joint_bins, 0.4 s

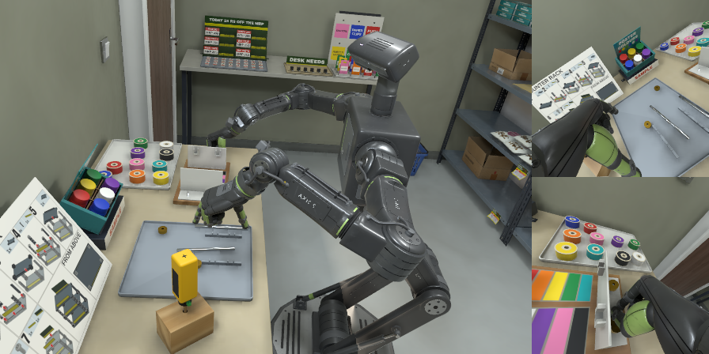R joints 70 56 -79 107 45 -66 85, 546 -230 888, 8 24 -97, 93 -36 -1, 0, tips 23 44 119, 18 50 125, 6 44 71, -10 40 63, -21 39 57. L joints 17 89 2 117 88 -72 33, 420 377 1051, -2 -17 -99, -100 -2 2, 72, tips 15 12 123, 15 -105 124, 6 -44 74, -10 -40 66, -21 -39 60. Torso joints 394. Base. Camera 302 1178 1652, 2 -87 -50, -99 -8 9

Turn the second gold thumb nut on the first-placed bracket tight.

128 128 129 128 128 128 128 6 125 106 137 123 154 141 128 128 130 128 128 130 128 128 131 195 106 54 133 125 132 118 191 128 128 128 128 128 128 128 128 128 128 128 128 128 128 128 128 128 128 128
